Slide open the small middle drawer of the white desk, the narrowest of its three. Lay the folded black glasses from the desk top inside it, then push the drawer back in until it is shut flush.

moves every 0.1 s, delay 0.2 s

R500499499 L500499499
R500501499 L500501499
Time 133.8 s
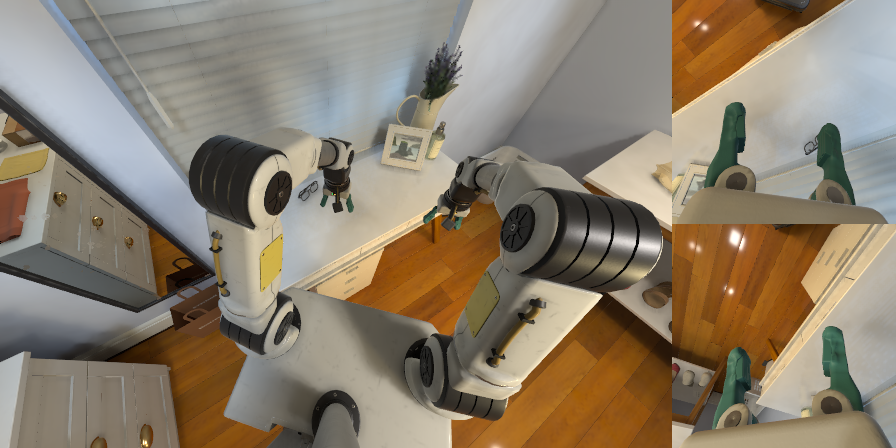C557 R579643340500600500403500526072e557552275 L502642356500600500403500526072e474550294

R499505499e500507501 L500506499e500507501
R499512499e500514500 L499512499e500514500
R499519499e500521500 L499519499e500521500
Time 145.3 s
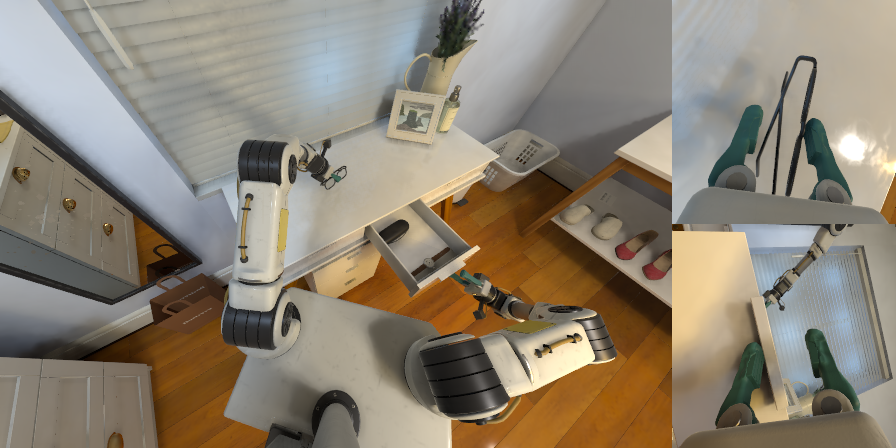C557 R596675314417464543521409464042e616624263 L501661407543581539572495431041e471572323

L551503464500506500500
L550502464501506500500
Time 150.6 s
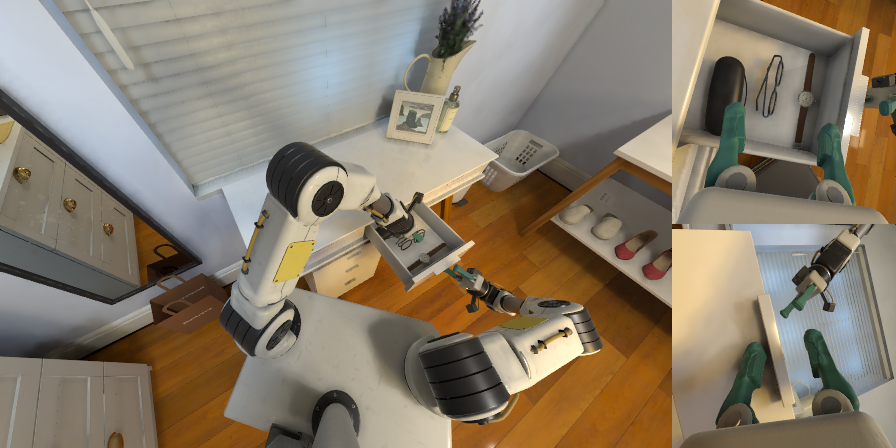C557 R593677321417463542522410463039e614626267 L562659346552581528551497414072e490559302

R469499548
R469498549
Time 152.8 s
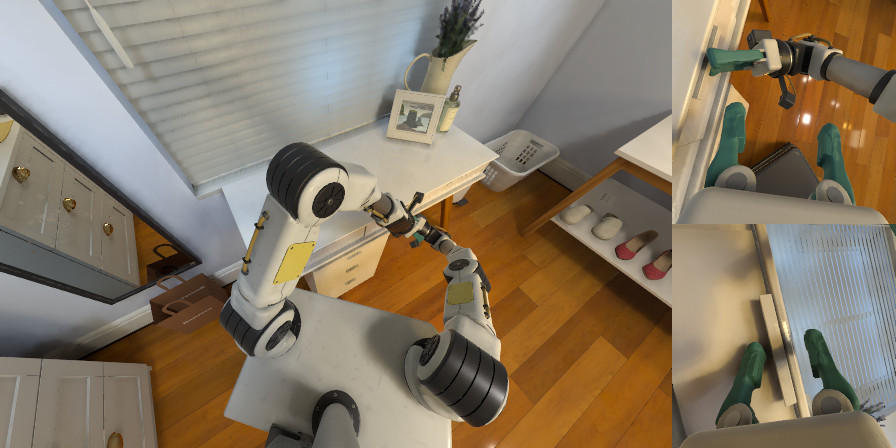C557 R560677377418463543521409463040e584644298 L562659345552581528551497414072e491559301

R497498502
R497499502
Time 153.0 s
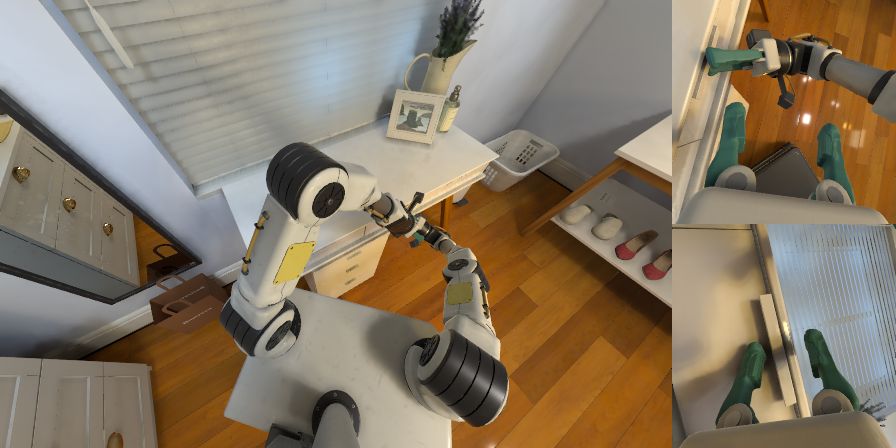C557 R560677377418463543521409463040e584644298 L562659345552581528551497414072e491559301

hold
R498498501
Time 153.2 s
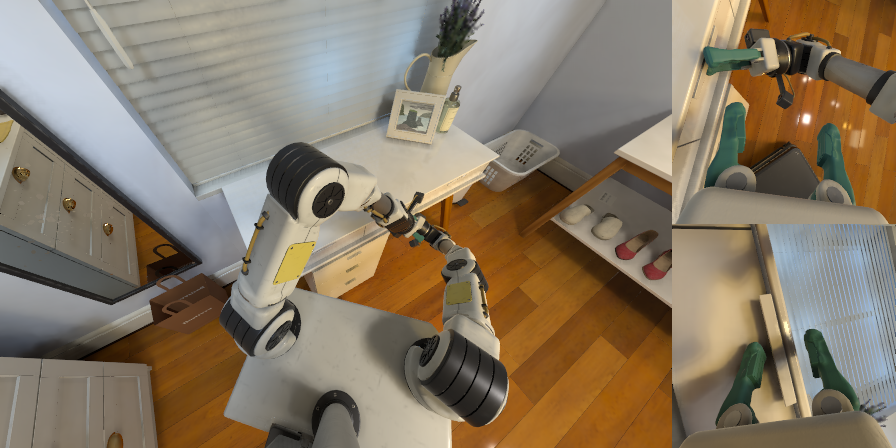C557 R560677378418463543521409464040e583645298 L562659345552581528551497414072e491559301

hold
hold
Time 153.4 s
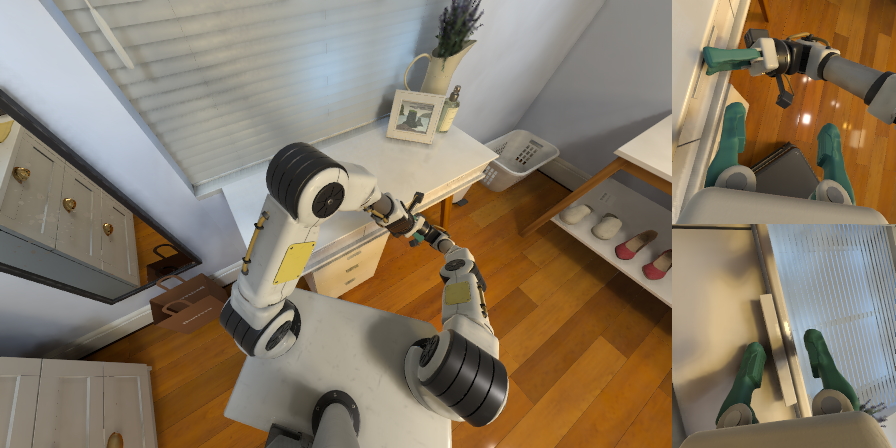C557 R560677378417463543521409464039e582645299 L562658345552581528551497414072e491559301

hold
R501498497
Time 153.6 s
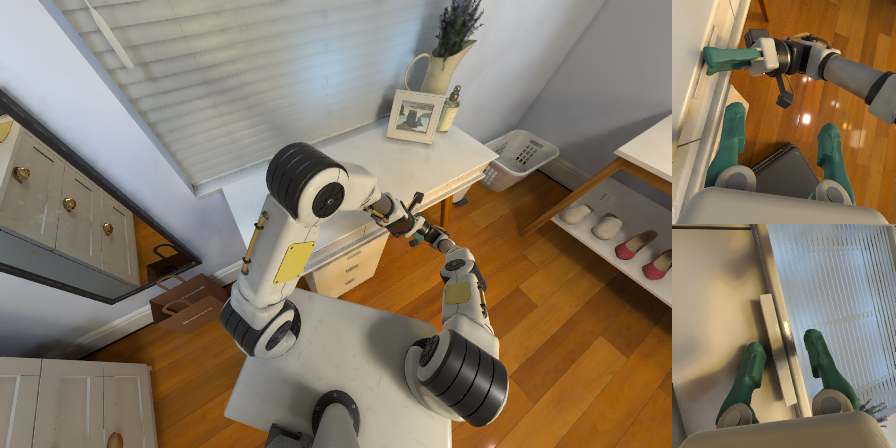C557 R560677378417463543522409464039e583645298 L562659346552581528551497414072e491559301

R505499492501500500533
R512499484
R517500478500500500500e524491487
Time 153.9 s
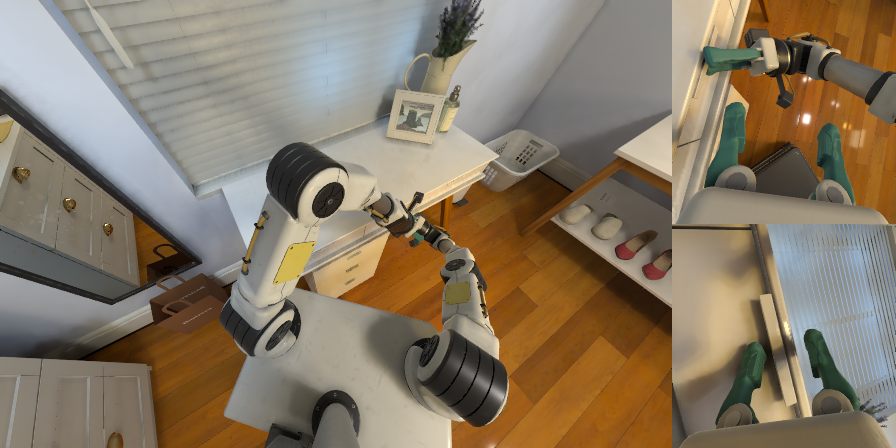C557 R560677378417463543521409464040e583645298 L562659345552581528551497414072e491559301

R521499474
R522500472
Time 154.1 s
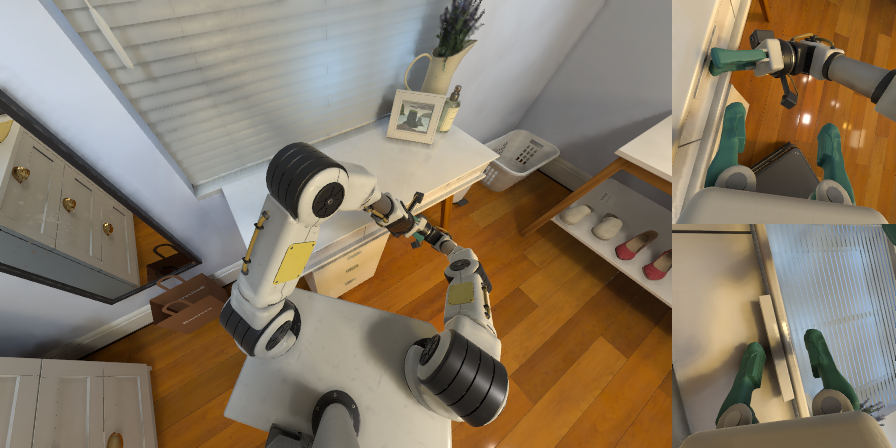C557 R562677375417463543521409463042e586643297 L562659345552581528551497414072e491559301

R521500474
R517500479
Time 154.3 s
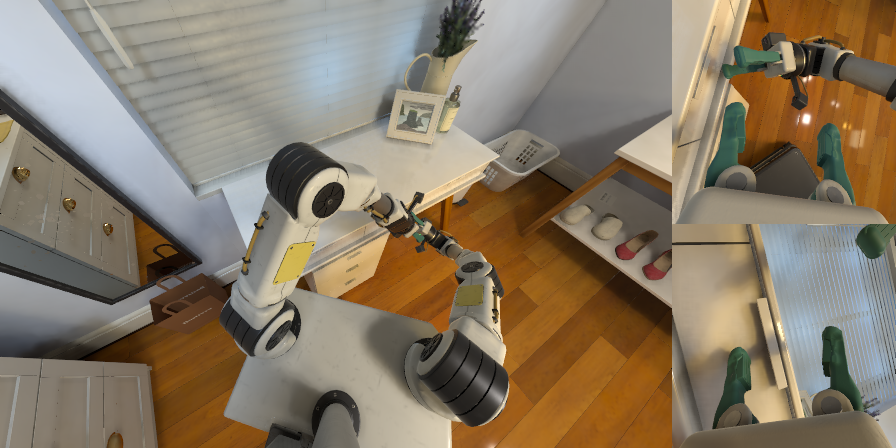C557 R566677371418463543521409464072e591641294 L562659345552581528551497414072e491559301

R512499485
R507499490
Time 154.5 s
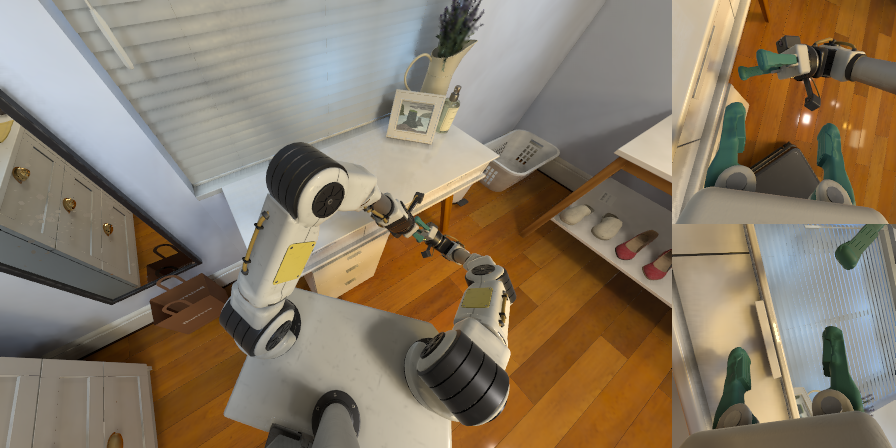C557 R570678366418463544521409464072e595639291 L562659345552581528551497414072e491559301

hold
R500499498
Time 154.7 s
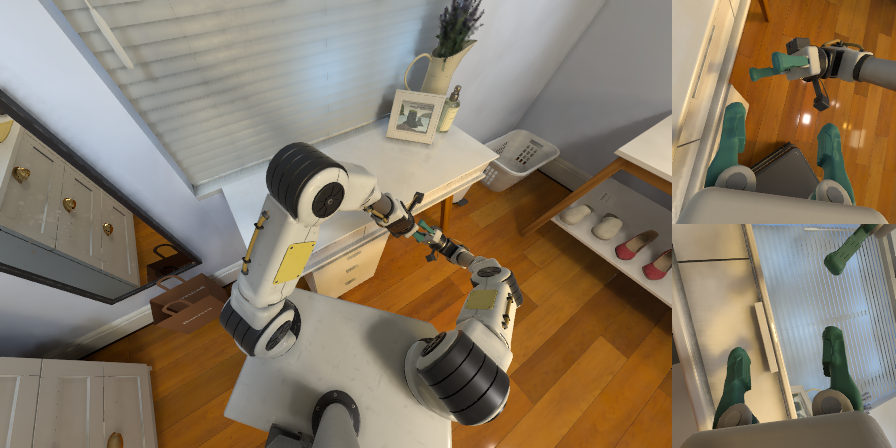C557 R573678363418463543521409464072e597638290 L562659345552581528551497414072e491559301

hold
hold
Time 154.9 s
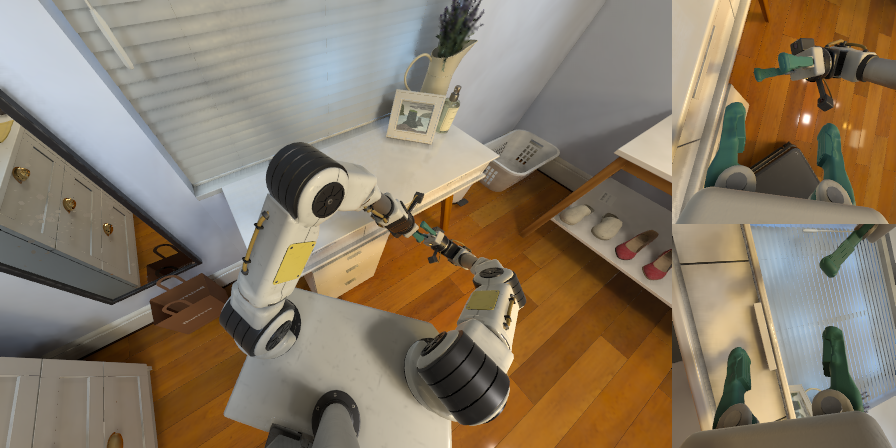C557 R574678362418463543521409464072e598638289 L562659345552581528551497414072e491559301

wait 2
R498499499
hold
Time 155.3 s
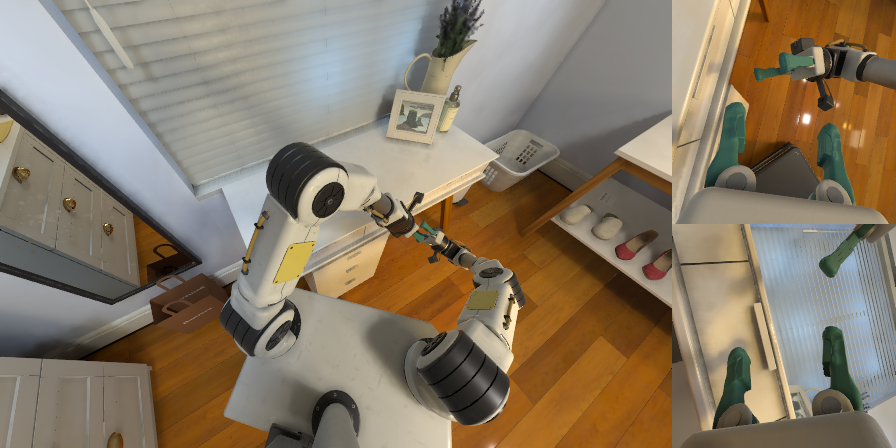C557 R574678362418463543522409464072e598638289 L562659345552581528551497414072e491559301

hold
hold
hold
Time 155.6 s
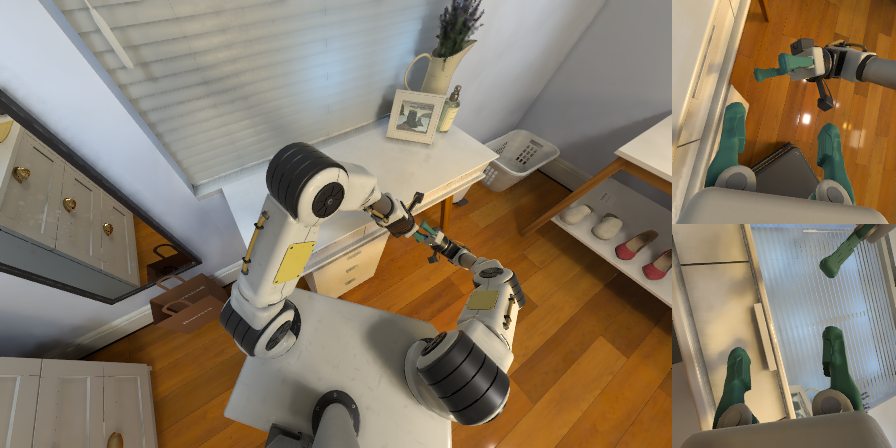C557 R574678362418463543522409464072e598638289 L562659345552581528551497414072e491559301

hold
hold
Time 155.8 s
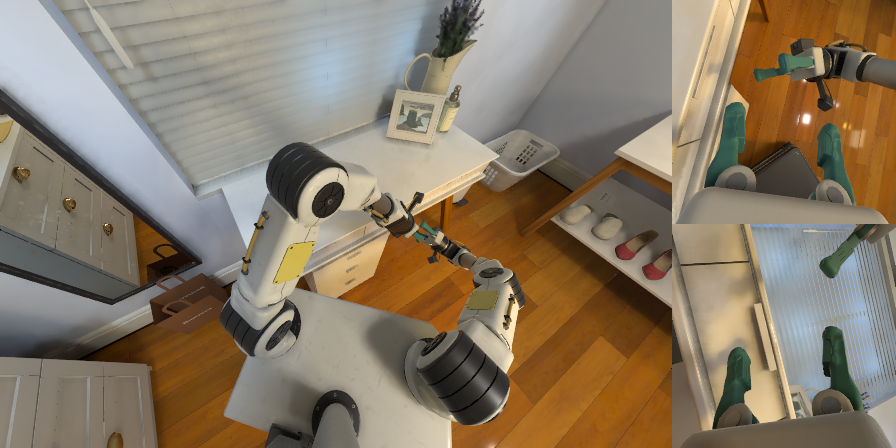C557 R574678362418463543522409464072e598638289 L562659345552581528551497414072e491559301

hold
hold
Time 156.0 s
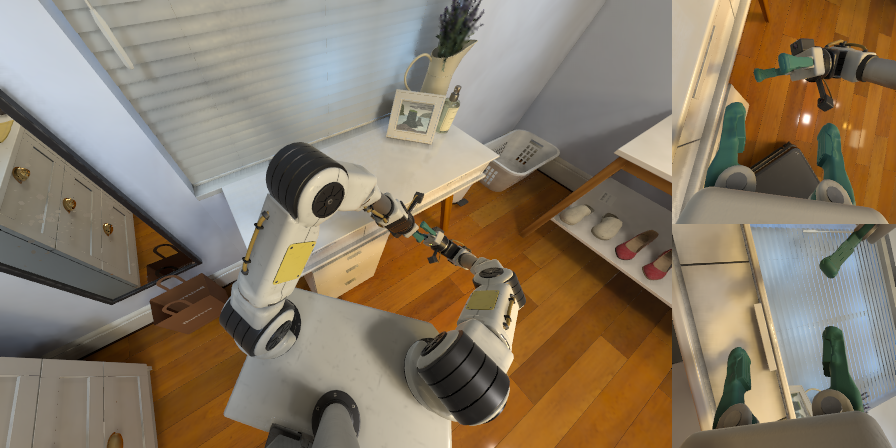C557 R574678362418463543522409464072e598638289 L562659345552581528551497414072e491559301

hold
hold
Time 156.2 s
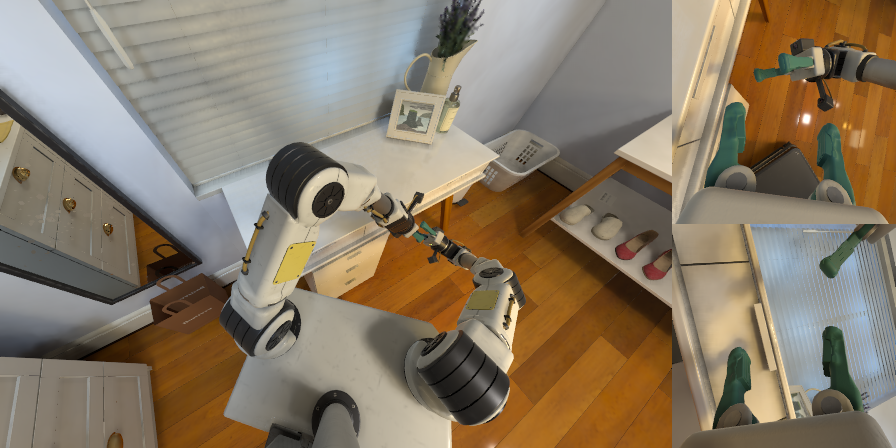C557 R574678362418463543522409464072e598638289 L562659345552581528551497414072e491559301

done
